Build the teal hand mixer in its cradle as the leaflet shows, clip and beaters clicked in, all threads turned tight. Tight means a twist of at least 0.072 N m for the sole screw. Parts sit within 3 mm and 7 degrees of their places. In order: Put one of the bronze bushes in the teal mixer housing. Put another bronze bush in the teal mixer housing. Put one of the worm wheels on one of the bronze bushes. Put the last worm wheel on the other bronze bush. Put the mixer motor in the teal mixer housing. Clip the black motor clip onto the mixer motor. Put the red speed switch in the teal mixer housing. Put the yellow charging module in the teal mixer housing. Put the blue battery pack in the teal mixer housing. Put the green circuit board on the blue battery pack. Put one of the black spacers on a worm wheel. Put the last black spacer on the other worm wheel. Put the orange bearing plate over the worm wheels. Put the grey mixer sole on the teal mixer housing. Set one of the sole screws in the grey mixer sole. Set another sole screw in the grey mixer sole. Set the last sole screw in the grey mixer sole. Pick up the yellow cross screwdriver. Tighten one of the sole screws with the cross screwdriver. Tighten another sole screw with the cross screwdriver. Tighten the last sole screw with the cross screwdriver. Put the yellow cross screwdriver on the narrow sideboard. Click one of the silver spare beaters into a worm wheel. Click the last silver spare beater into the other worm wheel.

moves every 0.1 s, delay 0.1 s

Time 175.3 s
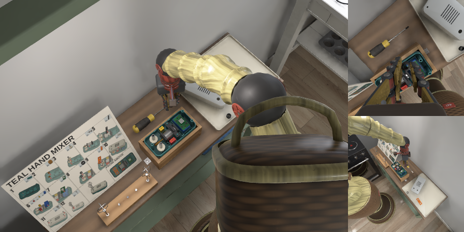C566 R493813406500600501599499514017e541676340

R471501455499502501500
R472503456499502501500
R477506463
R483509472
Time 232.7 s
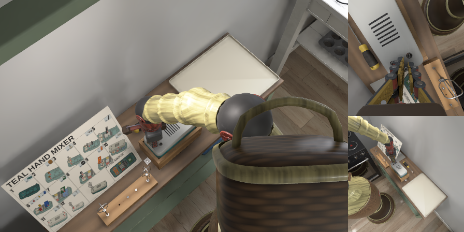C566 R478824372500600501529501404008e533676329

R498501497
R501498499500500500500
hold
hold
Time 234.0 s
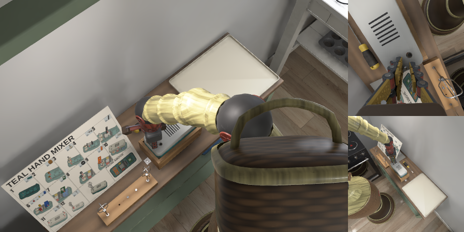C566 R477824372500600501529501404015e533676329

R502489499
R499485497
R493485492
R484490484500499500500
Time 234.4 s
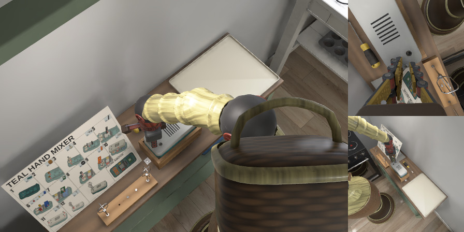C566 R477821371500600501528501404015e535675327

R473495477500498500500
R466500469499497500500
R465503463499497500500
R470507458499496501500
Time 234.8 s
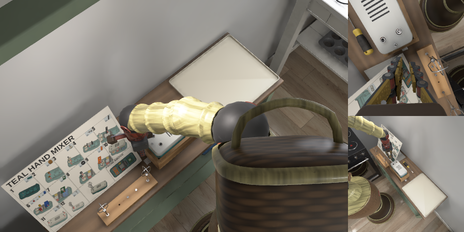C566 R465820361500600501531501405015e530675324

R479510453499496501500
R487515451499496501500
R493521451499496501500
R497527456499497501500
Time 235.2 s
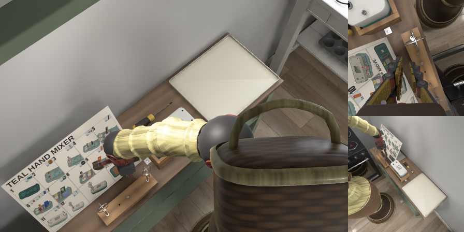C566 R457825342500600501537501407015e524677318

R498533466499497501500
R498534478
R499527490
R501517497
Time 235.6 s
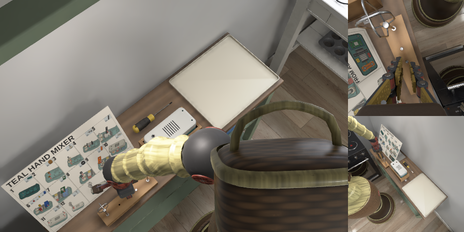C566 R455837330500600501540501408015e516683314

R502507499
hold
R502498499
hold
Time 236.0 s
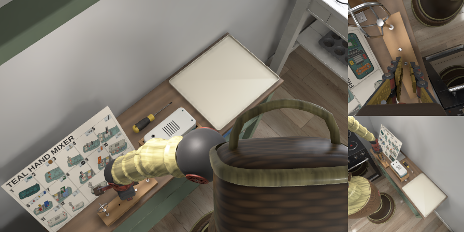C566 R455842330500600500540500408015e513685314

R501501500
R501505500
R501510500
R501513500
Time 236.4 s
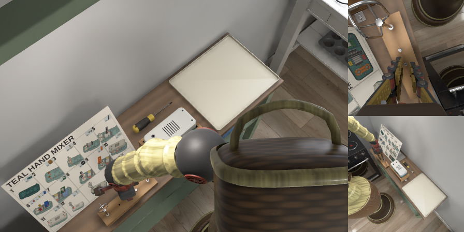C566 R455844330499600500540500408015e512686314

R501513500
R501510500
R501506500
hold
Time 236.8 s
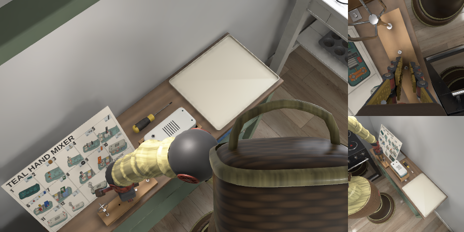C566 R455849330500600500540500408015e509689315

hold
hold
R501499500
R501499500500500500493
hold
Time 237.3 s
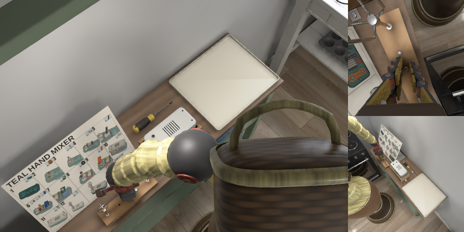C566 R455850330499600500540500408015e509690316

R502498498
R502498498
hold
hold
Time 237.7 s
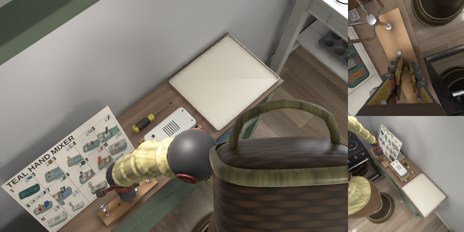C566 R455850330500600500540500408013e509690316

R501498500500500500497
hold
hold
R502491499
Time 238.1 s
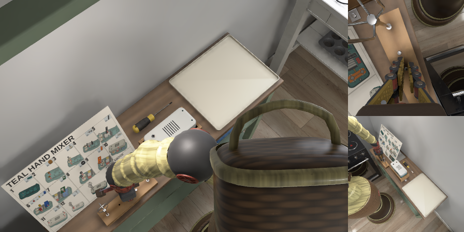C566 R455850330500600500540500408008e509690316

R502481499
R503467503
R505456510
R507453521
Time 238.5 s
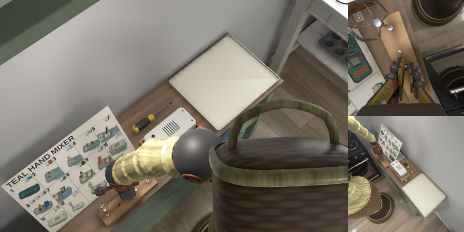C566 R456843330499600500540500408008e513686315

R509457532
R510464542
R509469548
R511475550500501499500
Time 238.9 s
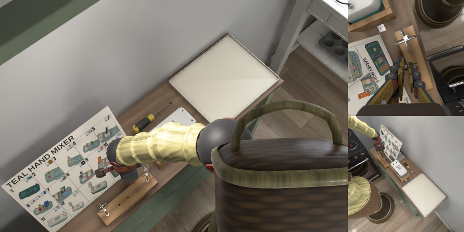C566 R458826342499600500540500408008e524677317

R512477551
R516481551501501499500
R520483552
R526486550
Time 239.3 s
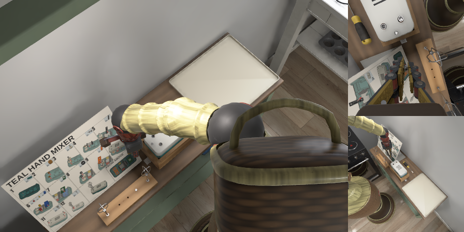C566 R462818361499600499539499408008e529675324

R532488547501501500500
R537490543
R542492539
R546495535501501499500
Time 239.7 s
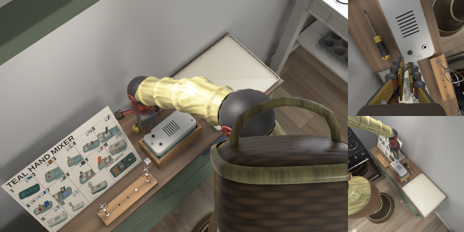C566 R474812383499600499538500407008e535674331

R548496532
R549499530
R549501529
R543505525
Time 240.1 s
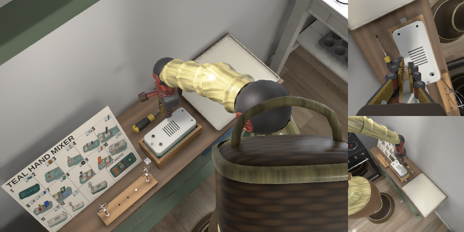C566 R492811397498600499537500407008e543673335

R533507521
R519512513
R508514506
R502510501
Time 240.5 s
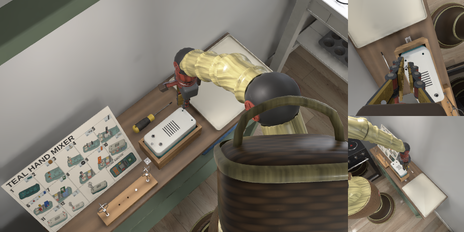C566 R505813406498600499537500407008e547674340

R501503499
R502499499
hold
hold
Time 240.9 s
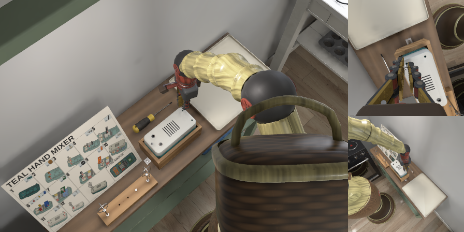C566 R505817406499600499537500407007e546675341

hold
R501500499
R500501498
R500503497
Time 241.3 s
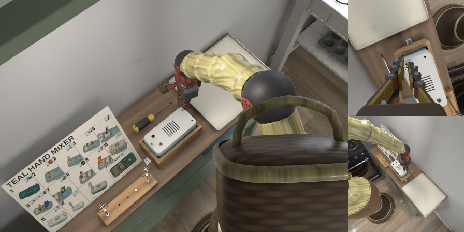C566 R505817406499600500537500407008e546675341

R500503498
R501504499
R501503500
R502503500
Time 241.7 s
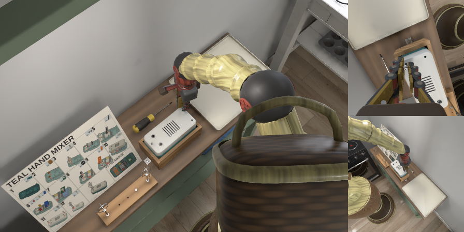C566 R505819406499600500537500407008e545676342

R501502499
R501502499
R501502499
R502502499
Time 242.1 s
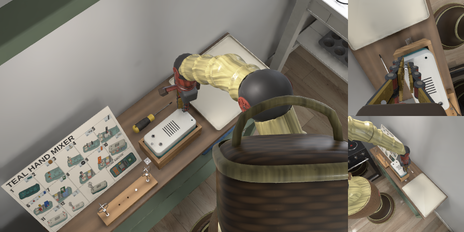C566 R505821406499600499537500407008e545677343

R502502499
R502502499
R501502499
R501503499
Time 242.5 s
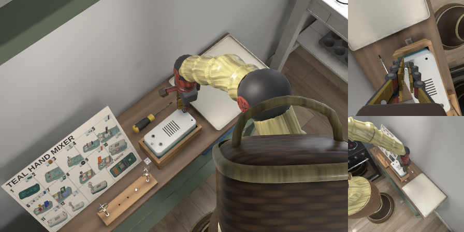C566 R505823406499600500537500407008e544677344

R501504499
R502503499
R502501499
R501498499
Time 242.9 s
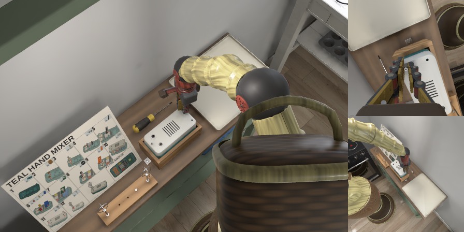C566 R505824406499600500537500407008e544678345

hold
hold
hold
hold
hold
R502498499500500500509
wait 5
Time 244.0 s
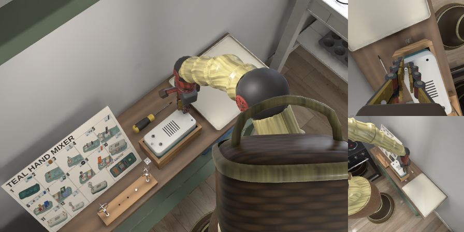C566 R505824406499600500537500407007e544678344

hold
hold
R501499500
hold
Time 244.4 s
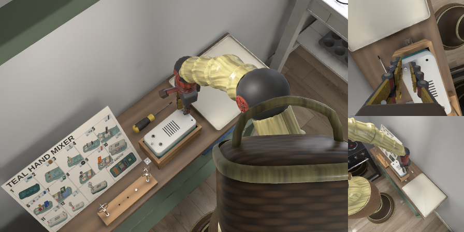C566 R505824406499600500537500407017e544678344

R501496499
R501488499
R500479497500498500500
R496468490500491500500
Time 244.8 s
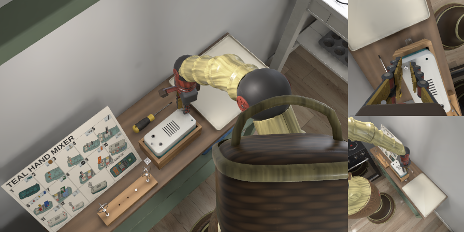C566 R505822406499600500537500407017e544677344

R489462481501482500500
R481463470501473500500
R476471462500467500500
R473479459499463500500
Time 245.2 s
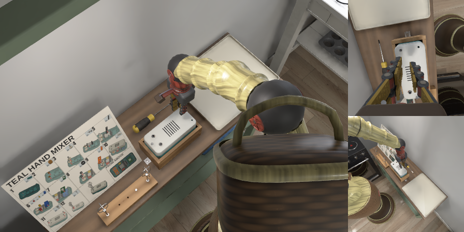C566 R499808397499600501562501422017e547671333

R474485459499461499500
R474489460499461500500
R475492460499461500500
R476494461499460500500
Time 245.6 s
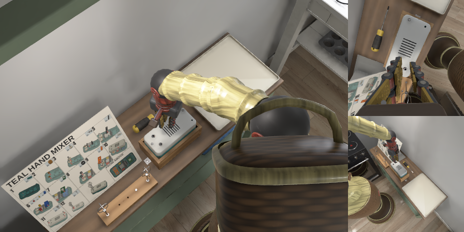C566 R490803382500600501591500459017e548667323

R477496462499460500500
R477499463499460500500
R478500464500460501500
R478502464500460501500
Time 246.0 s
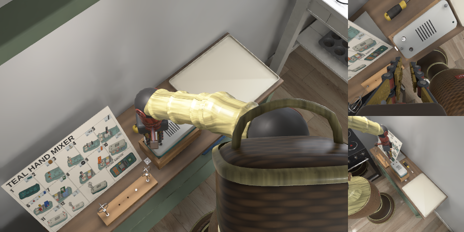C566 R479802365501600501598499522017e546666317

R478504464499460500500
R477507464499460500500
R476509464499460500500
R477513464499460501500
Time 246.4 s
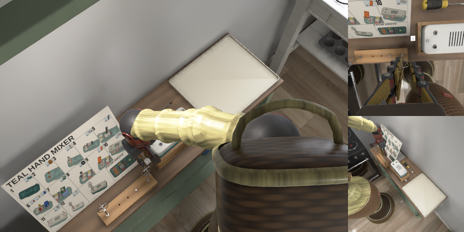C566 R469804350501600501570499571017e542667314

R479519466500461501500
R483527471500462501500
R487535478500464501500
R493544488499465500500
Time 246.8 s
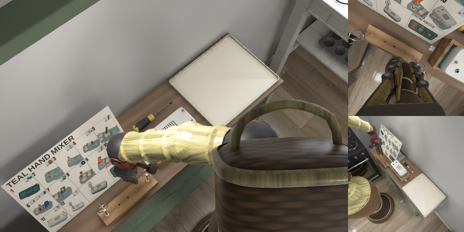C566 R462812338500600501529499596017e534670312

R498549496499466500500
R501551500500470501500
R501546500500477502500
R501534500500487501500
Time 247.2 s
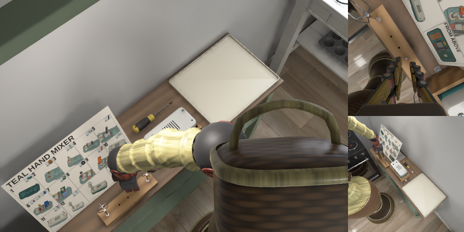C566 R460831335501600500482500598017e521679315

R502521499500495501500
R501509500
hold
R502499500
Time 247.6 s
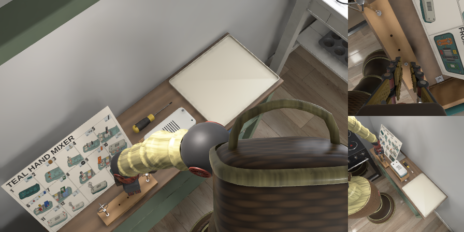C566 R460842335500600500470500595017e515684317

hold
hold
R501500499
R501507499
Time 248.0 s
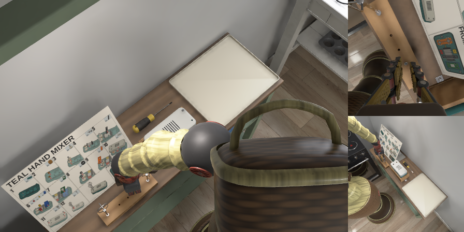C566 R460842335500600500470500595017e515685317

R501515499
R501518498
R500514498
R502507498
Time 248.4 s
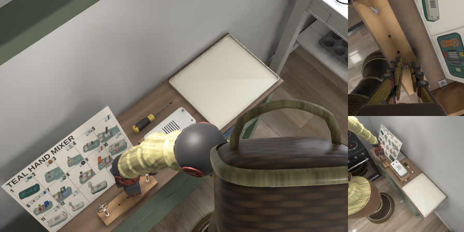C566 R460847335500600500470500595017e512688318

hold
hold
hold
R501498500500500500491
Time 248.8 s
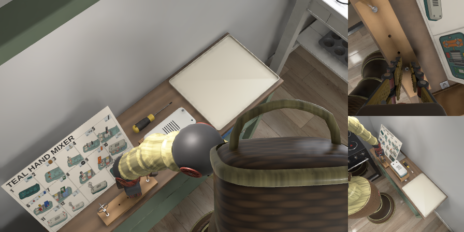C566 R460850335500600500470500595017e511689319

R500499501
hold
hold
hold
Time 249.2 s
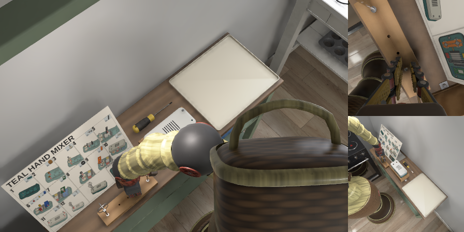C566 R460850335500600500470500595016e511689319

hold
hold
R501496499500500500497
R501489499
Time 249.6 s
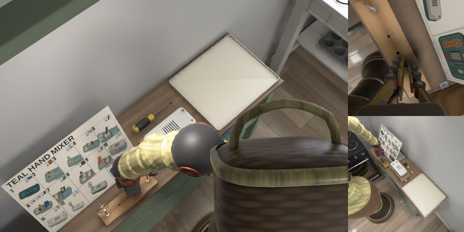C566 R460850335500600500470500595008e511689319

R501479500
R502465500
R504453501
R505446504
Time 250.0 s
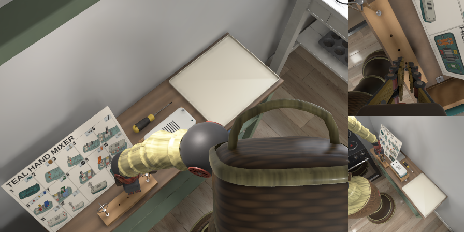C566 R460840335499600500470500595008e515685317

R508445506
R510445509
R512445512
R515447516
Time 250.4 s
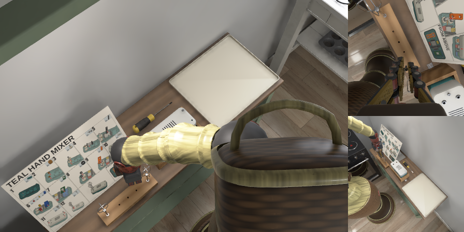C566 R463818338499600500470500595008e530673314

R519450520
R523453523
R525456527
R529461530501501499500
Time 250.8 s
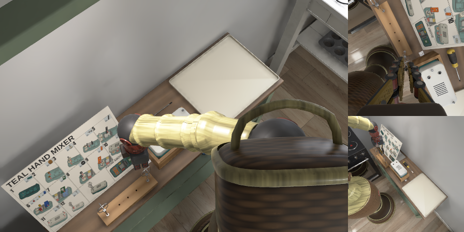C566 R470798347499600499470500595008e545666311

R531466534
R534473536
R536479539
R537487541
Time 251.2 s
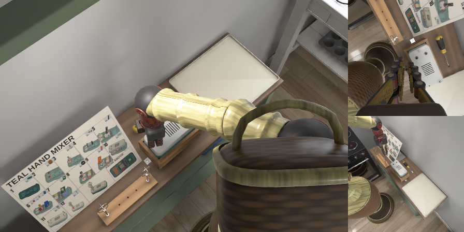C566 R482785361499600500471500596008e556662309

R538494542
R538503541
R537512540
R535522537
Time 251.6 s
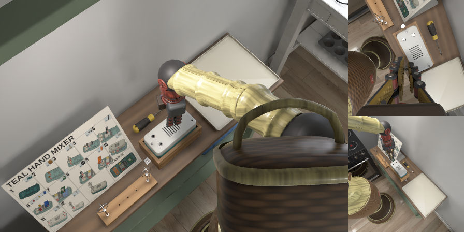C566 R496785379499600499471501596008e559661312

R532530534
R527539528501501498500
R521544522
R514548514
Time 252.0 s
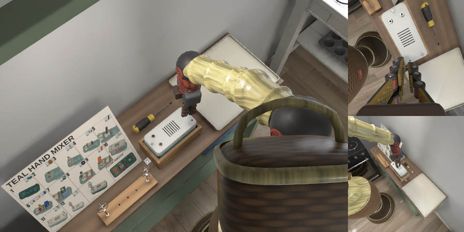C566 R507796391499600499471501596008e556665322

R509546508
R505536503
R503523501
R502511499
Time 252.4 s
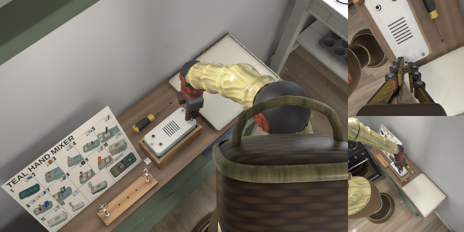C566 R510815395500600499472501596008e550671332

hold
R501499499
hold
R501499500
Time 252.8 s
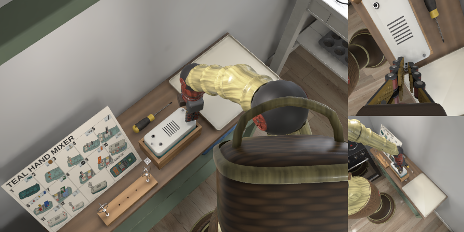C566 R510817395500600500472500596008e550672334

R502501500
R503503499
R502504499
R502504499
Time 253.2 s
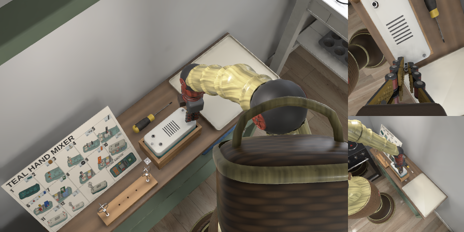C566 R511818395500600500472500596008e549672334

R501503499
R501503499
R501503499
R501503500
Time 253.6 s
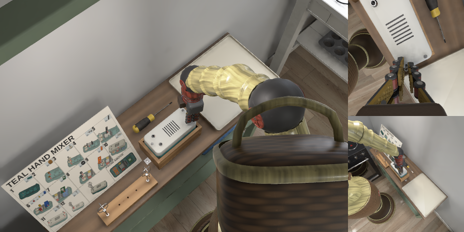C566 R511820395500600500472500596008e549673335

R502502500
R502501499
R501501498
R501502499
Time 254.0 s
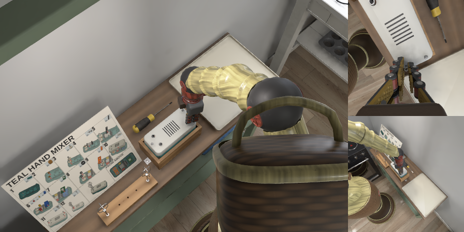C566 R511822395500600500472500596008e548674336

R501503499
R501503500
R501503499
R502503499
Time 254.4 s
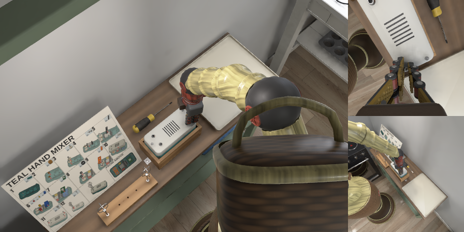C566 R511824395500600500472500596008e547674337

R502502499
hold
R501498499
hold
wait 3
